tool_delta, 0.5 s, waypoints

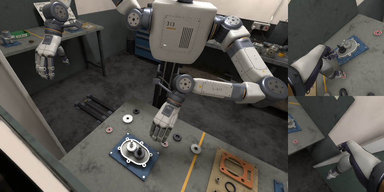R -346 336 524, 0 100 0, -18 0 -98, 96, tips 15 -12 123, 21 106 124, 4 106 125, -13 107 122, -28 104 102. L 93 494 341, -1 100 -1, 56 1 83, 55, tips 14 -11 124, 21 -82 126, 4 -82 126, -12 -82 122, -28 -84 109. Base. Camera 607, 4 66 75, 100 -7 0

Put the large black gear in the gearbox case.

R500500500500500500500 L429598566498499483501t500500500i500500500m500500500r500500500l500500500 B500500500
